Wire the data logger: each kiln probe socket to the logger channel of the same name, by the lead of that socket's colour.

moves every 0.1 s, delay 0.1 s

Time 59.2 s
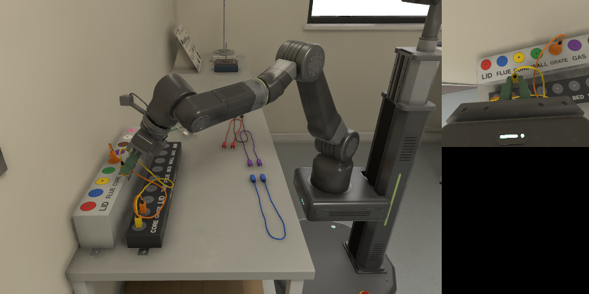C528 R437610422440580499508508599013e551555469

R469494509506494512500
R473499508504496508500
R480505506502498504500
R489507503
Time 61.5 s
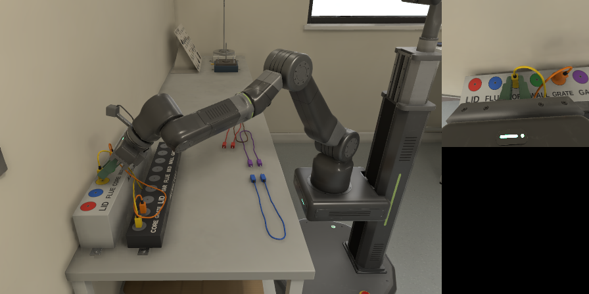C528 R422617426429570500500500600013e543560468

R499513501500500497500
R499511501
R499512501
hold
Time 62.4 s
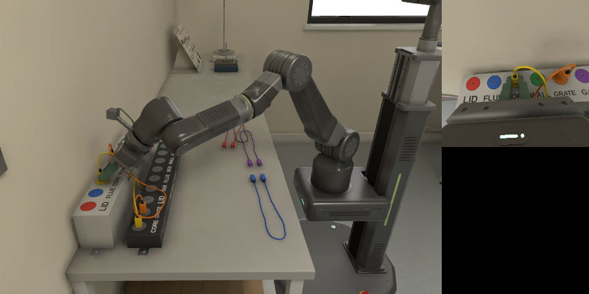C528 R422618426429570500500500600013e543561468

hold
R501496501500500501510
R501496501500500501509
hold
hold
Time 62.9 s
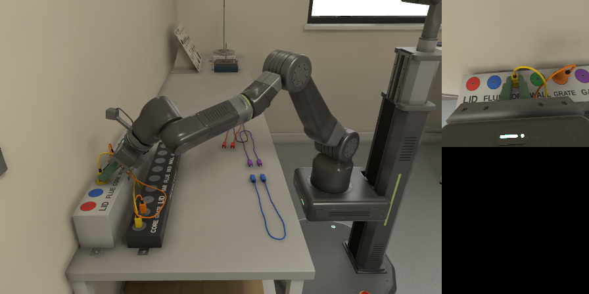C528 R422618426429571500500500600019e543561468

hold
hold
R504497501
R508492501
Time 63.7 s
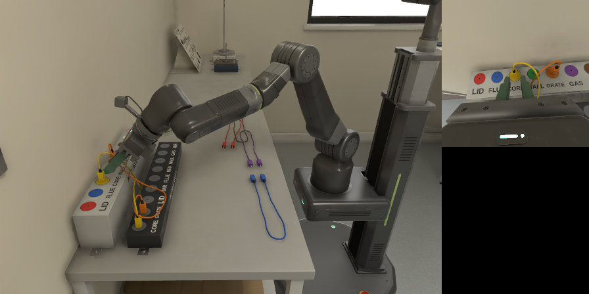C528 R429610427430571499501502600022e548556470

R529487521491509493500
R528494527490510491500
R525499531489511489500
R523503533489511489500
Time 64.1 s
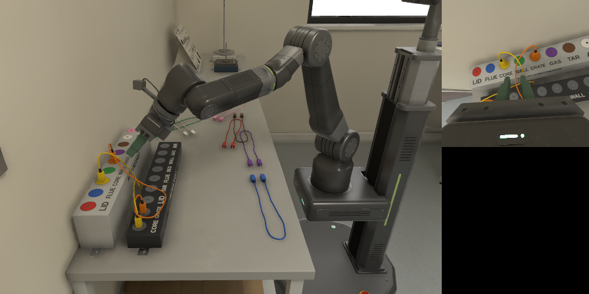C528 R441605436438578498515514598022e557547478

R522506533489511490500
R522507533489512490500
R522507534489512490500
R522507534489511490500
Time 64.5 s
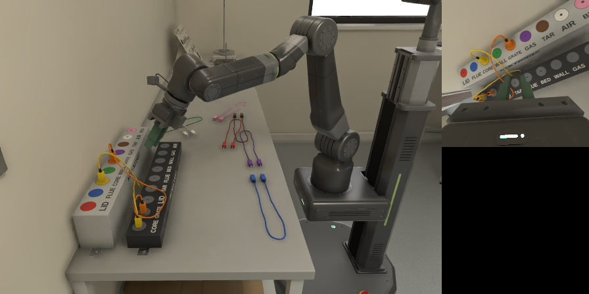C528 R450608450450586494535526590022e563541487

R522506533488511489500
R522506532488511489500
R521506533489511490500
R521506533489511490500
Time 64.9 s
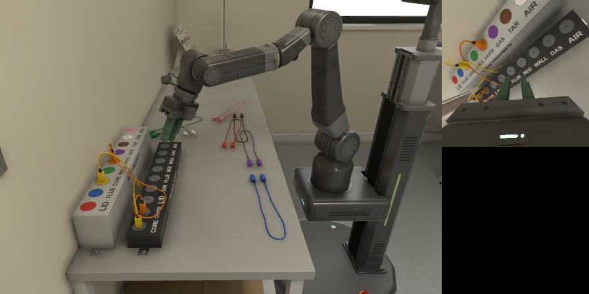C528 R459612464462591486553535577022e568537495

R522506532489511490500
R522506532489511490500
R521506532489511490500
R521506532489511489500
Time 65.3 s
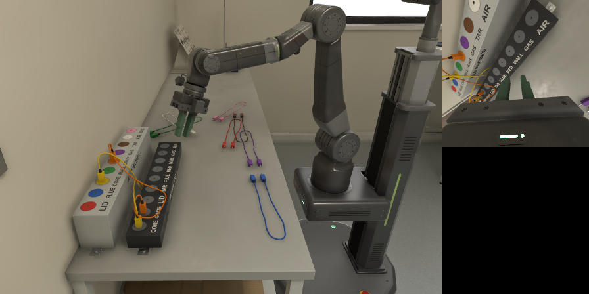C528 R468614478472593475570537561022e573535503

R521505532489511489500
R521505532489511490500
R521506532489511490500
R521505532489511490500
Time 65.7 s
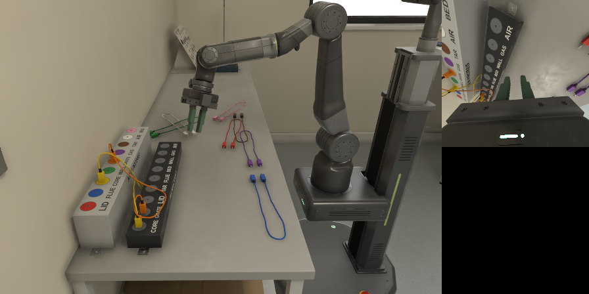C528 R477617492481591463584534541022e576534509

R520505531489511490500
R520505531489511490500
R520506531489511489500
R520505532489511489500
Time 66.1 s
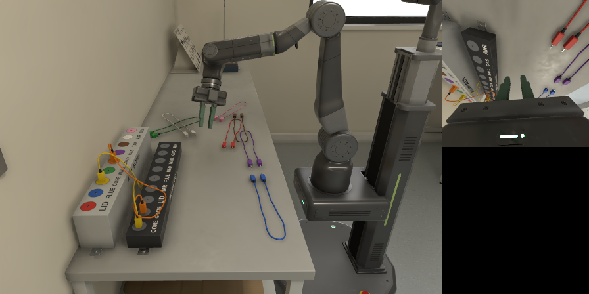C528 R486619505487586451594526521022e578533514

R520505532489511490500
R520505531489511490500
R520506531490511490500
R519507530490511490500
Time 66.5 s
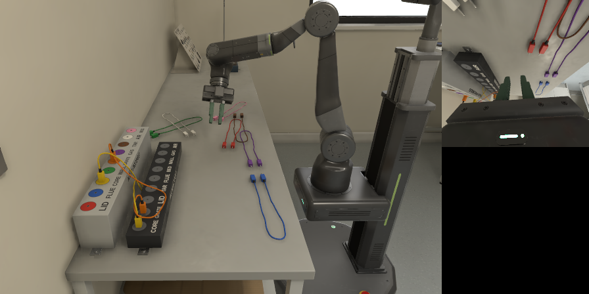C528 R494622519490578439599513501022e577534520

R518512528491509491500
R517520526493507493500
R513523521495504496500
R509519515
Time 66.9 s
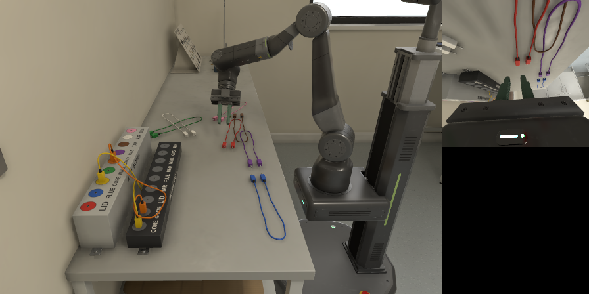C528 R502628531491571430599501488022e573535527

R506512508
R503505503501500500500
hold
hold
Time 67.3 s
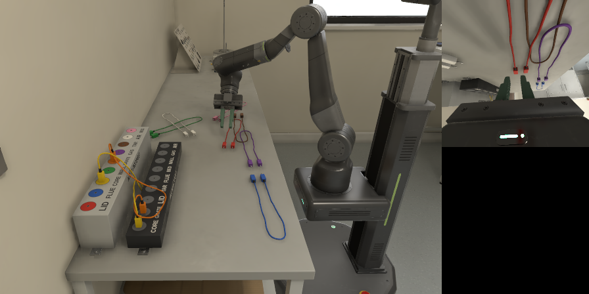C528 R503633534491571430599500487022e570537530

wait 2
R501500498
hold
R500500498
hold
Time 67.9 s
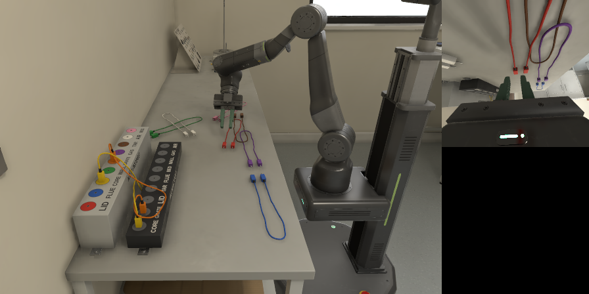C528 R503633534491571430599500487022e570537530

hold
hold
R500503491
R499507482
R497511472500499500500
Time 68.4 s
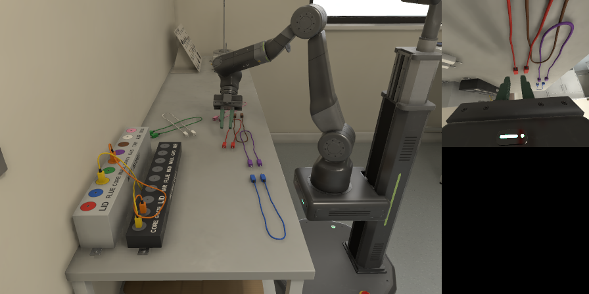C528 R503634532491571430599500487022e570537530

R497514467
R498517473
R499516485
R500512494
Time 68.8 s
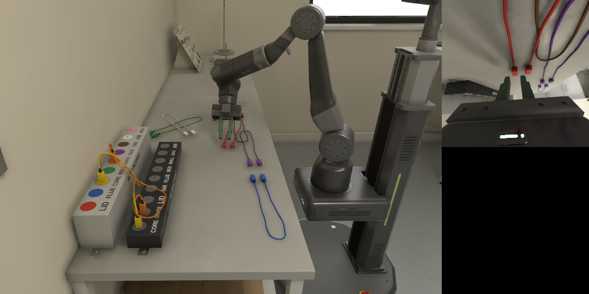C528 R502640520492571430599500488022e568537526

R500508498
R501505500
hold
hold
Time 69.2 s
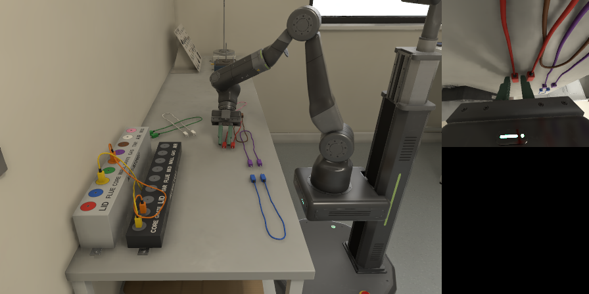C528 R501644519492571430599500488022e566538527

hold
R500499499500500500478
hold
hold
hold
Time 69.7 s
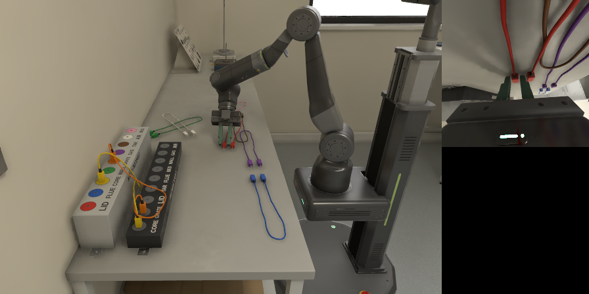C528 R501644519492571430599500488013e566538527

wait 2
R501494500
R501485500
R501478500
R501476499
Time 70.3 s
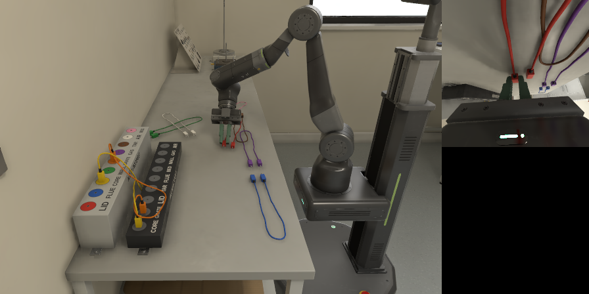C528 R501641519491571430599500488013e568537526

R501481499
R501491500
hold
hold
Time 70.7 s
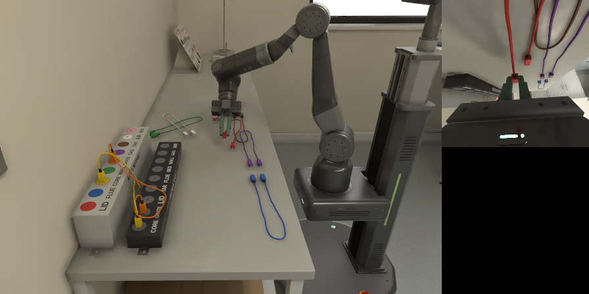C528 R502634519491571430599500488013e572535524

hold
R499497496501498502500
R498493491504496504500
R495488484507493506500
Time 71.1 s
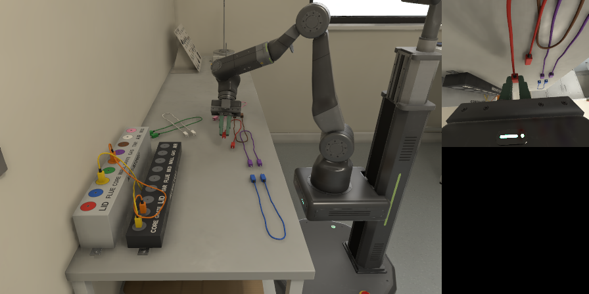C528 R501633518492571430599502490013e572535524

R493484479509491508500
R492481476511490510500
R492481475511489510500
R491483473511489510500
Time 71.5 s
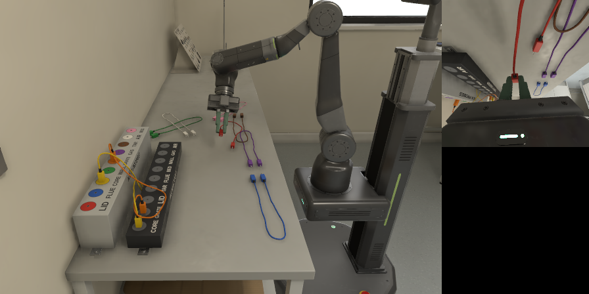C528 R498626509491580440599515505013e579533518

R490487472511489511500
R490492470511489511500
R489496469511489510500
R488499468512489510500
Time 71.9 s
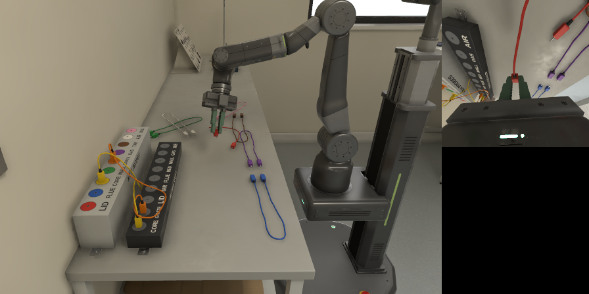C528 R493622497487587453593527525013e585532513

R488499468512489511500
R488498469511489511500
R488498469511488510500
R488499468511488510500
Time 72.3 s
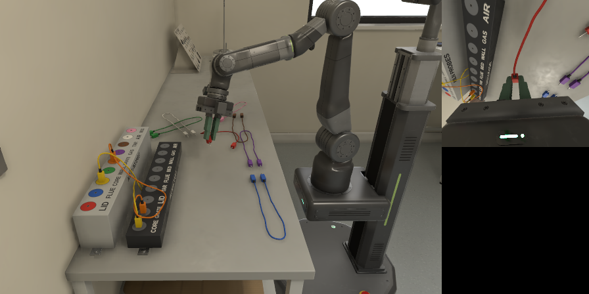C528 R488621483481592466582534545013e585532509

R488499468511489511500
R488498469511489511500
R488497469511489511500
R488497468511489510500
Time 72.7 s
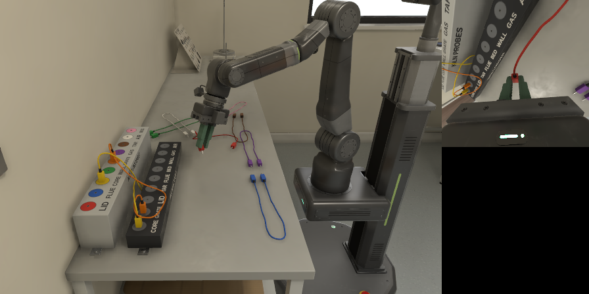C528 R482621469471593478567536565013e583532504

R488497468511489510500
R487497468511488511500
R487498468511488511500
R487497468511489511500
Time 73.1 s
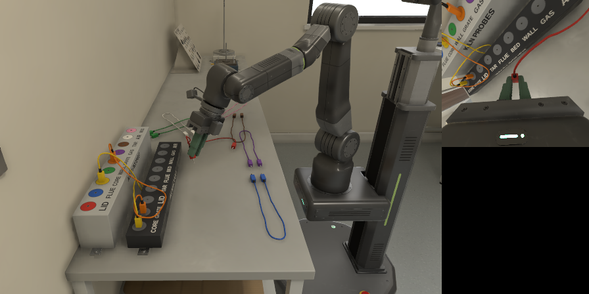C528 R476620455460591488549533581013e580534497

R488497468512489510500
R488496468512489510500
R487496468511489511500
R487496468511489511500
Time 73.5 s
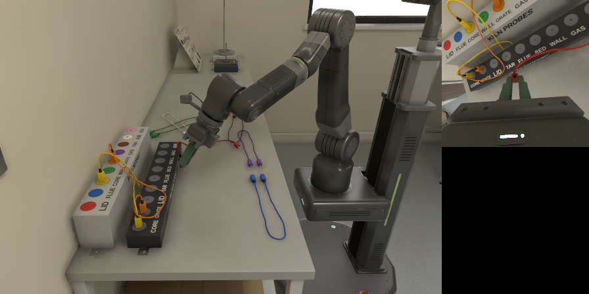C528 R471619441448585496531523592013e575537489

R487497469511488510500
R484498473511488510500
R480501479511489510500
R474506487509490509500
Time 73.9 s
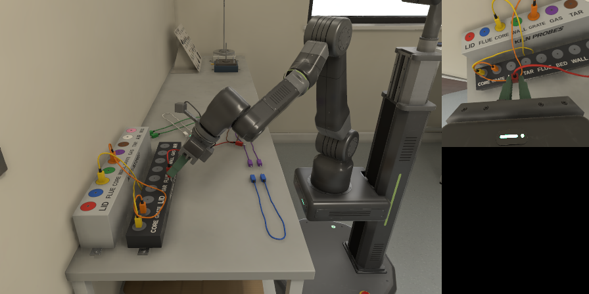C528 R464618428436577500511509599013e571541480

R470512495507492508500
R471515500505495505500
R477517500502497503500
R487513501
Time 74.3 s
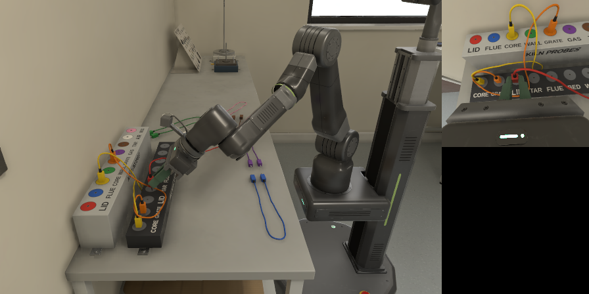C528 R452624425429571501501500600013e563546474

R495508501
R500503501
hold
hold
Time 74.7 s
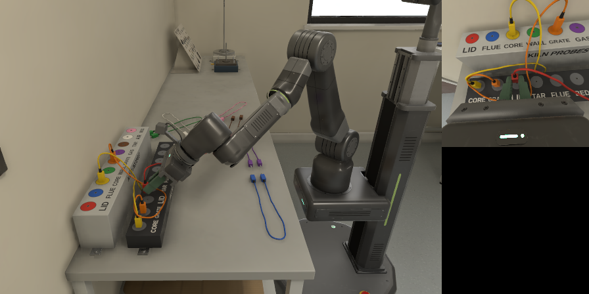C528 R449628425428570500500500600013e559548472

hold
hold
hold
R501499503
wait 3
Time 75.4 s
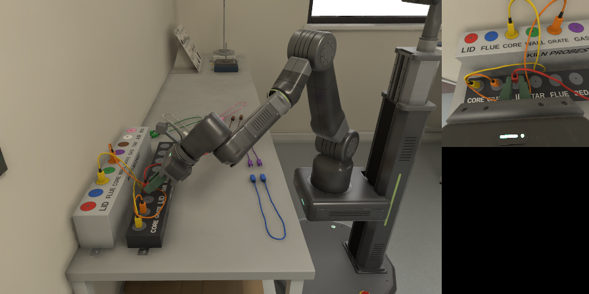C528 R449628426428570500500500600013e559548473

R500501500501500500500
R500504500
R501506500
R501507501
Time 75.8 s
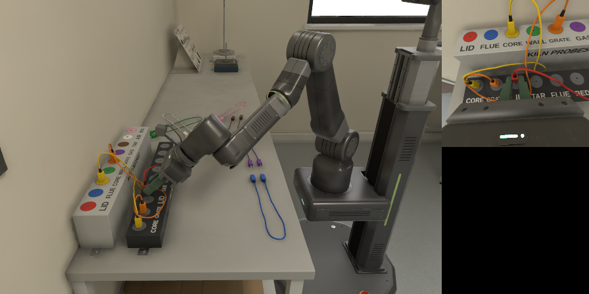C528 R449629425429570501500499600013e559549472

R501506501
R501505501
hold
hold
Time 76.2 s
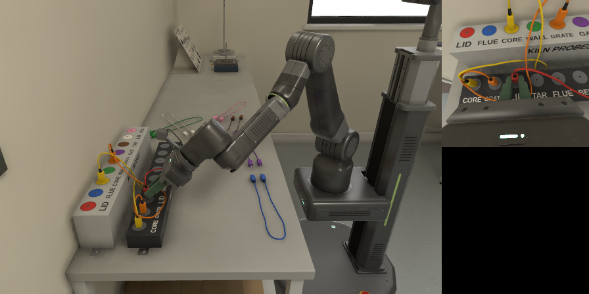C528 R449631425428570501500499600013e558549471

R500501501
hold
R500502501
R500506501500500499500
R499510501500500498500
R499512501
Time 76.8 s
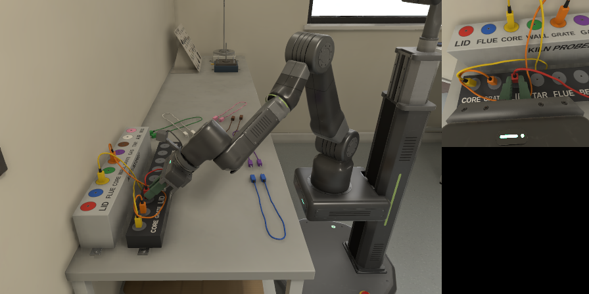C528 R449633425429570501500499600013e557550471

R498514501500500498500
R498514501
hold
R498512501500500497500
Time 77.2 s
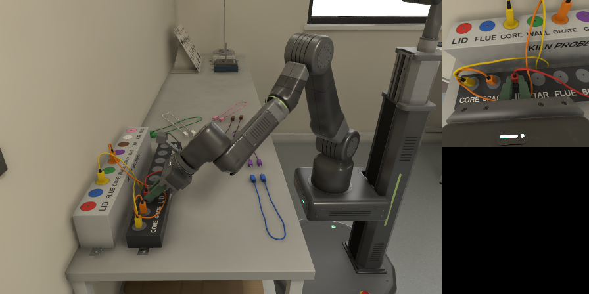C528 R449634425429570501500499600013e557550471

R499510501500500498500
R500504501500500499500
R500498501500500500500
R501496501
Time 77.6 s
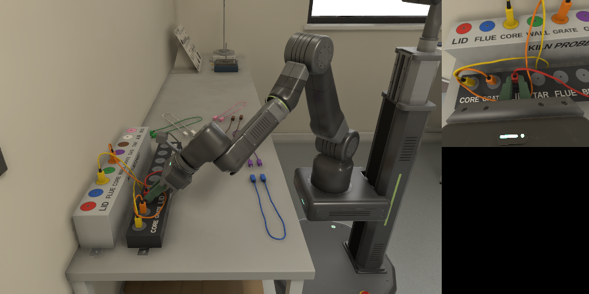C528 R449634425429570500500500600013e557550471

R501496501500500501500
hold
hold
R501496501500500501510
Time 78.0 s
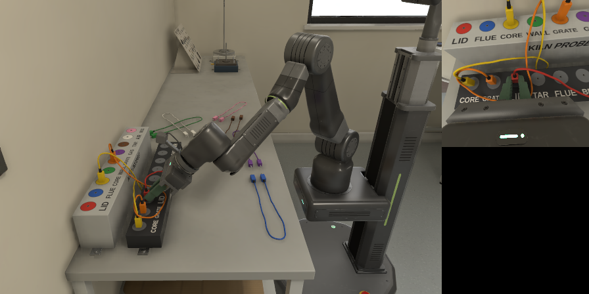C528 R449634425429570500500499600013e557550471

R501496501500500501509
hold
hold
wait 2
R501500500
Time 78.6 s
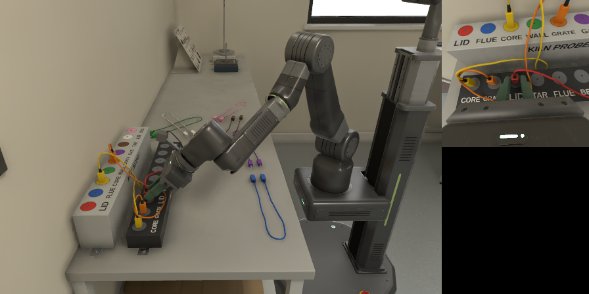C528 R449633426428570500500500600022e557550471

R505495501
R510488501
R518479503500500499500
R525474507500500498500
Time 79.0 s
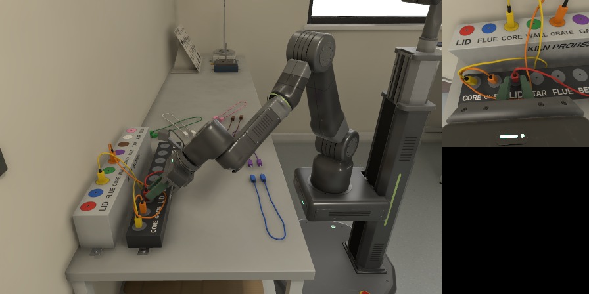C528 R451631425428570500500499600022e559548472

R530476516500500495500
R531481526500500491500
R528486537500501488500
R525489544500501486500
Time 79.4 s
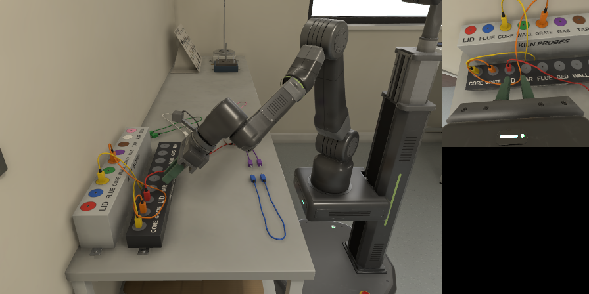C528 R463621432434575500500499600022e570541480

R522491547500500485500
R521492549500500485500
R520493550500500486500
R519492550500500486500
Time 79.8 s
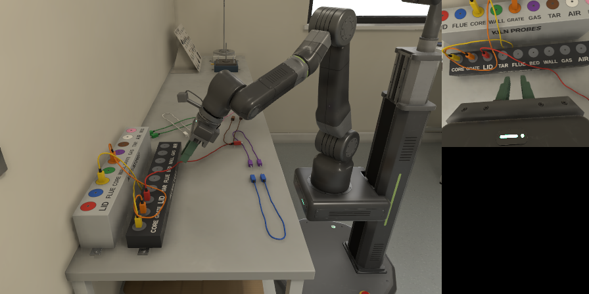C528 R472617451451587500500500600022e577535492

R519492550501500485500
R519492550501501485500
R519492550500501485500
R520491550500500485500
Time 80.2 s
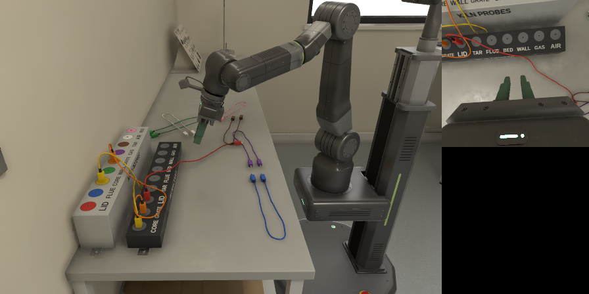C528 R481614472470595500500500600022e582533501

R520491550501500485500
R519492549501500486500
R518496547501500488500
R517500544501501490500
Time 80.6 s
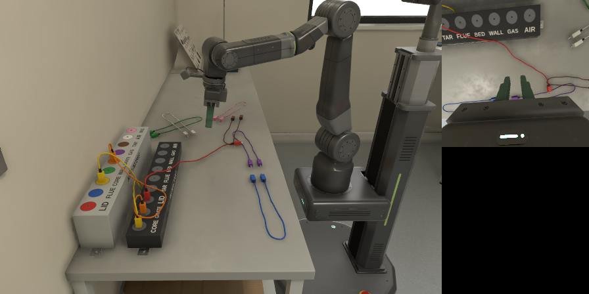C528 R489611493490600500500500600022e584532506

R513502533501501494500
R508503521500500497500
R504503510
R502501504
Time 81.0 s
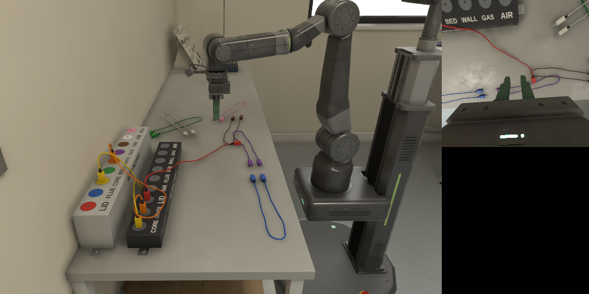C528 R495611507500600500500500600022e585532509

hold
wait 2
R500500500
hold
R499501499
